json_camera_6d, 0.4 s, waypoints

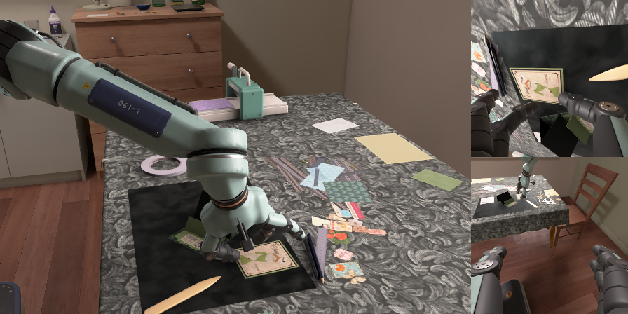R -666 67 624, 76 62 18, -12 42 -90, 152, tips 0 -92 177, 15 90 178, -15 90 178. L 21 171 882, 17 62 76, -92 37 -10, 71, tips 0 27 172, 15 -101 173, -15 -31 176. Camera 549, -1 -91 -41
{"right": {"position": [-0.666, 0.067, 0.624], "rotation": [0.634, -0.664, -0.397, -0.123, 0.420, -0.899], "gripper": 0.152, "thumb": [0.000, -0.092, 0.177], "index": [0.015, 0.090, 0.178], "middle": [-0.015, 0.090, 0.178]}, "left": {"position": [0.021, 0.171, 0.882], "rotation": [0.346, 0.689, -0.637, -0.922, 0.374, -0.097], "gripper": 0.071, "thumb": [0.000, 0.027, 0.172], "index": [0.015, -0.101, 0.173], "middle": [-0.015, -0.031, 0.176]}}

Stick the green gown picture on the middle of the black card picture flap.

{"right": {"position": [-0.666, 0.067, 0.624], "rotation": [0.634, -0.664, -0.397, -0.123, 0.420, -0.899], "gripper": 0.152, "thumb": [0.000, -0.092, 0.177], "index": [0.015, 0.090, 0.178], "middle": [-0.015, 0.090, 0.178]}, "left": {"position": [0.000, 0.175, 0.875], "rotation": [0.349, 0.687, -0.637, -0.921, 0.378, -0.097], "gripper": 0.074, "thumb": [0.000, 0.028, 0.173], "index": [0.015, -0.107, 0.170], "middle": [-0.015, -0.031, 0.176]}}
